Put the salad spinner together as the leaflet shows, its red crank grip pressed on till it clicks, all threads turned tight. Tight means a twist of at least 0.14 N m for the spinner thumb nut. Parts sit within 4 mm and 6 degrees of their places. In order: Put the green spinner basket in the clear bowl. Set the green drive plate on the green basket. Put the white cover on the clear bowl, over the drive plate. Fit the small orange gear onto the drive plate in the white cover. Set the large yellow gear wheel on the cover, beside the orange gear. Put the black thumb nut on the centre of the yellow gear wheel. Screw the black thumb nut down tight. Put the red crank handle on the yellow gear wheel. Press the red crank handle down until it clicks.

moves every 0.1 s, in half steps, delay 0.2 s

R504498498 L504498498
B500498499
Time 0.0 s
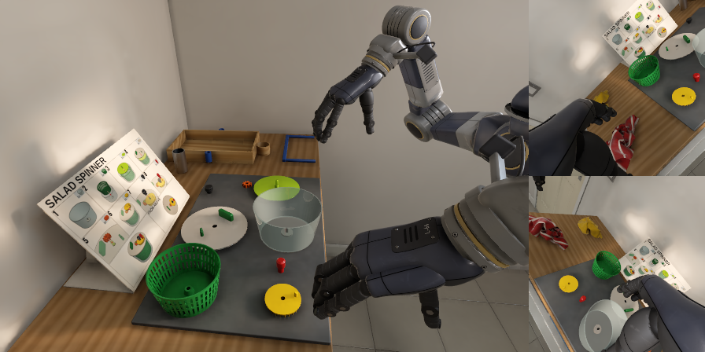C530 R543562408500600500405500469096t515488623i521606624m504606625r487607622l472604602e608570446 L531573308500600501595500468096t515512623i521394624m504394625r487393622l472396602e583570243

B501493496
B502486493
L500500504 B503479490
B503472486
R500502506 B504466482
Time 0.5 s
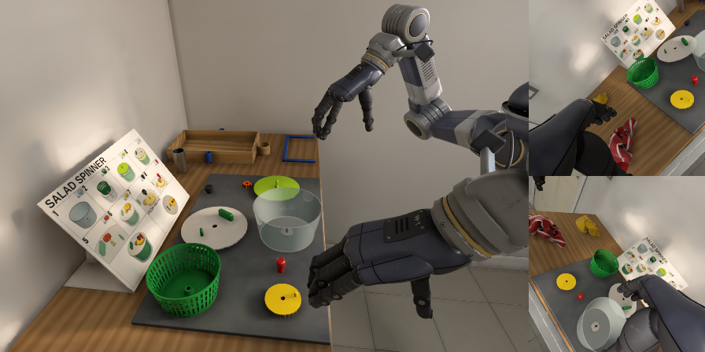C530 R543562412500600500405500470096t515488623i521606624m504606625r487607622l472604602e608570449 L530573313500600501594501467096t515512623i521394624m504394625r487393622l472396602e581570247

B504460480
B505455477
B505450475
B505446473
B506443471
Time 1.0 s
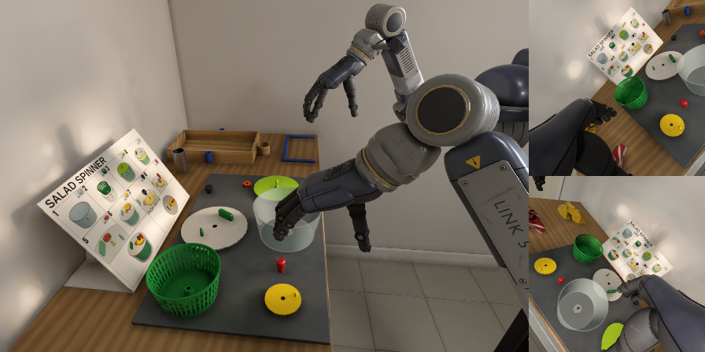C530 R541562440500600500403500477096t515488623i521606624m504606625r487607622l472604602e608570470 L520573342500600501592500460096t515512623i521394624m504394625r487393622l472396602e567570270

B506440469
B506438468
B506437468
B506438468
B506438469
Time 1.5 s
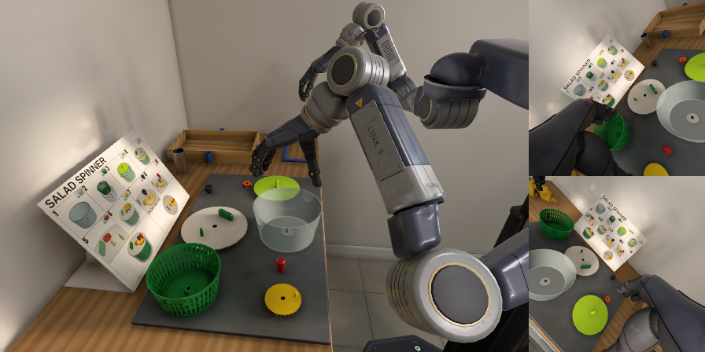C530 R542562483500600500401500489096t515488623i521606624m504606625r487607622l472604602e612570503 L510573388500600501586500450096t515512623i521394624m504394625r487393622l472396602e549570310

B506439470
B506441470
B506445471
B506448473
B505452476
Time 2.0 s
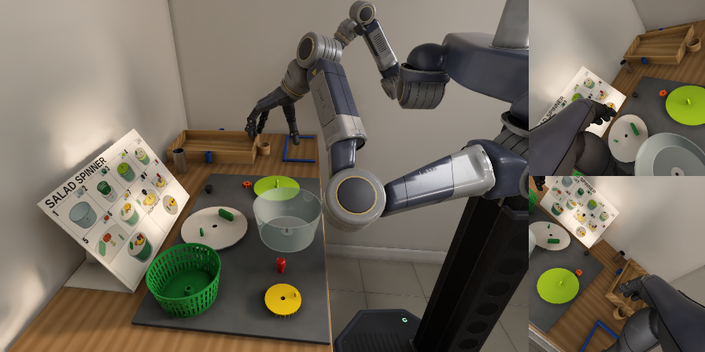C530 R548562526500600500400500500096t515488623i521606624m504606625r487607622l472604602e620570538 L505573435500600500580500440096t515512623i521394624m504394625r487393622l472396602e535570353

B504457479
B504463481
B504469484
B503475487
B502482491
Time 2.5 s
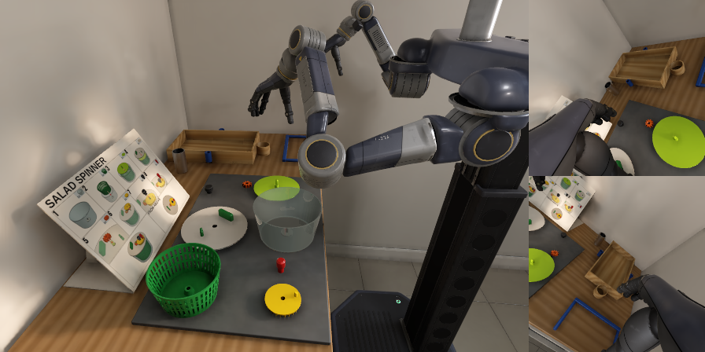C530 R556562556500600500400500509096t515488623i521606624m504606625r487607622l472604602e629570564 L505573470500600500575500433096t515512623i521394624m504394625r487393622l472396602e528570387

B501489494
hold
hold
hold
hold
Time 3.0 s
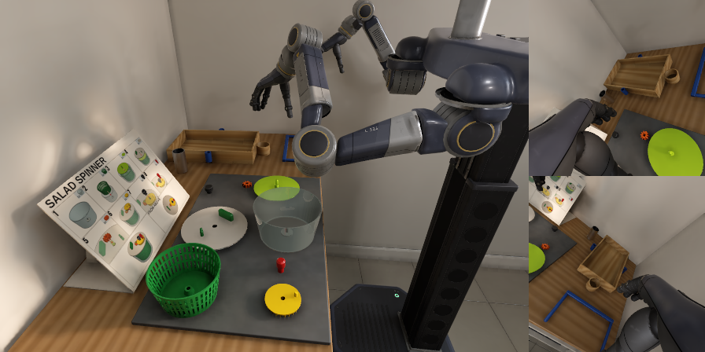C530 R559562564500600500401500511096t515488623i521606624m504606625r487607622l472604602e633570572 L506573479500600500573500432096t515512623i521394624m504394625r487393622l472396602e526570398

hold
hold
hold
hold
hold
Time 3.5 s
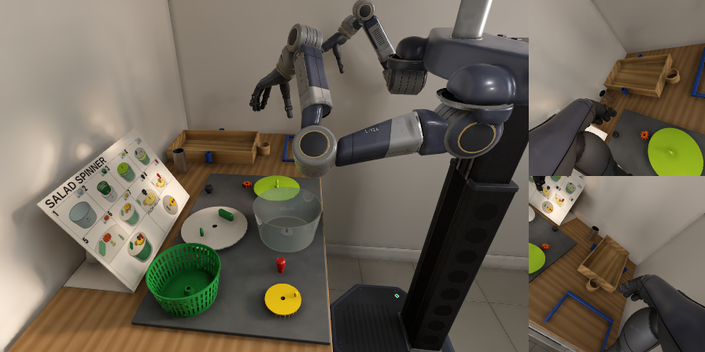C530 R559563564500600500401500511096t515488623i521606624m504606625r487607622l472604602e633570572 L506573479500600500573500432096t515512623i521394624m504394625r487393622l472396602e526570399

hold
hold
L497500494
L479504482500496498500
L457510462500492496500e499496464
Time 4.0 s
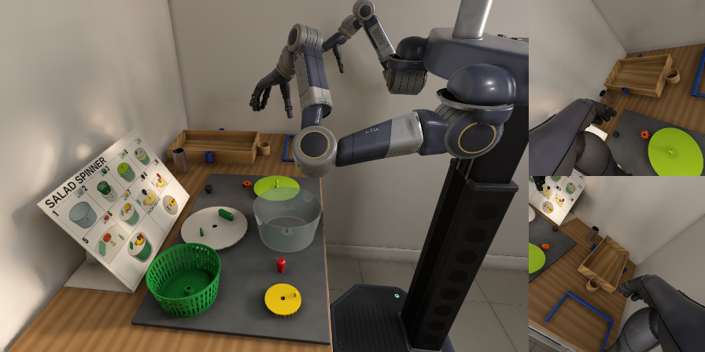C530 R559562564500600500401500511096t515488623i521606624m504606625r487607622l472604602e633570572 L506573479500600500573500432096t515512623i521394624m504394625r487393622l472396602e526570399

L435516440500488496500e500494446
L417520417500486496500e503496434
L404526396500482494500e511500419
L396528373502478494500e517498409
L396530351504474494500e526496402
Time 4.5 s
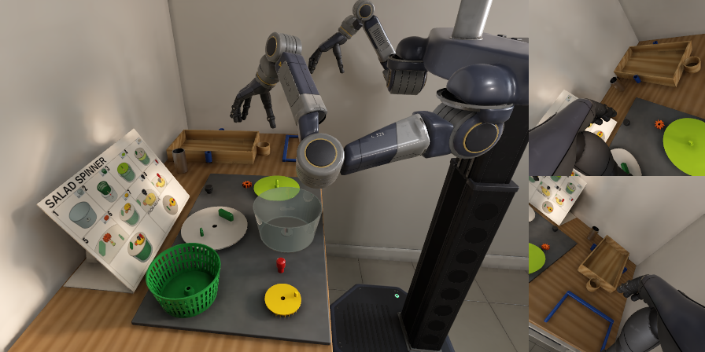C530 R559562564500600500401500511096t515488623i521606624m504606625r487607622l472604602e633570572 L487578461505600501580497441096t515512623i521394624m504394625r487393622l472396602e527569383

L401532331506470497500e534498400
L411530316506468498500e542498403
L426530307506468498500e550498408
L442528307508470501500e553498416
L459524316506472502500e554500428
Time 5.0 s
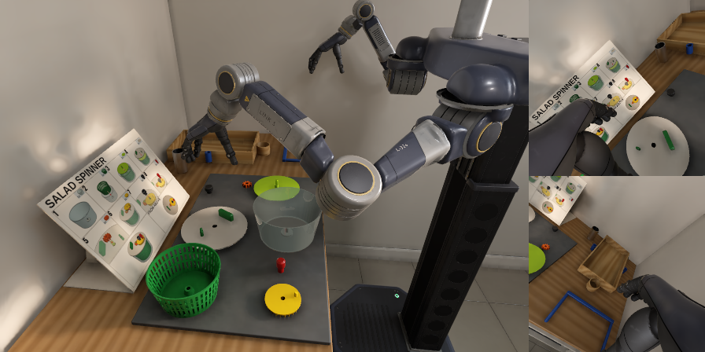C530 R559562564500600500401500511096t515488623i521606624m504606625r487607622l472604602e633570572 L462587415508599508593496465096t515512623i521394624m504394625r487393622l472396602e538568357

L478522334504474504500e551496438
L489518361504476504500e544498451
L497512395502482504500e531500468
L501508434500488502500e520500482
L502502470e509500493
